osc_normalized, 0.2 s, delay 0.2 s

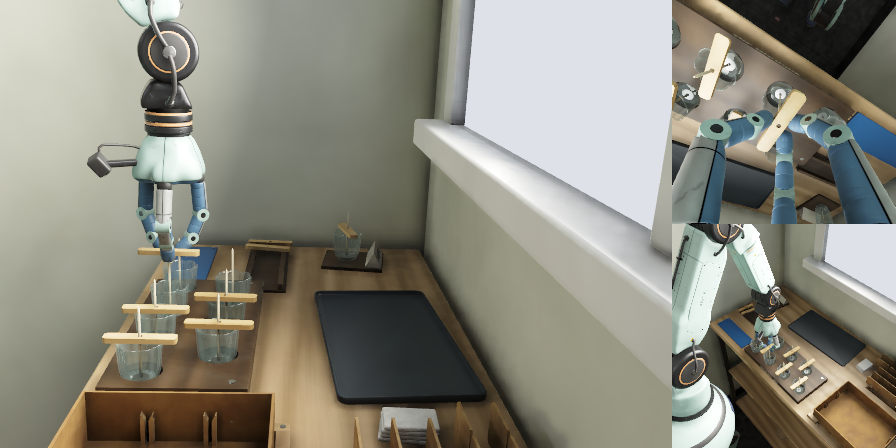R 315 55 111, -1 0 -100, -1 100 0, 15, tips 0 -21 147, 10 8 148, -11 7 148. Base. Camera 475 -847 390, 6 96 -26, 100 -5 4

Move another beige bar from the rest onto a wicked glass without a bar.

[0.001, 0.002, -0.095, 0.006, -0.002, 0.006, 0.83, 0.000, 0.000, 0.000, 0.000, 0.000, 0.000, 0.000, 0.000, 0.000, 0.000, 0.000, 0.000]
